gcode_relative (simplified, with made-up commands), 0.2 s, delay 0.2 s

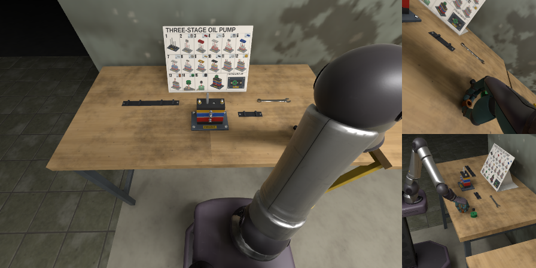R 388 -269 18, 3 0 -100, 100 3 3, 12, tips 15 33 124, 23 59 125, 6 61 125, -9 40 62, -20 39 56. Camera 14 154 593, 57 1 -82, 2 -100 0

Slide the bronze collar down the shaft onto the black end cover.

G91 G1 X0.0 Y0.0 Z0.0 A0.0 B0.0 C0.0 S0.0
M100 (ring) 0.9 0.9 -1.4
M100 (little) -0.6 1.1 -1.9
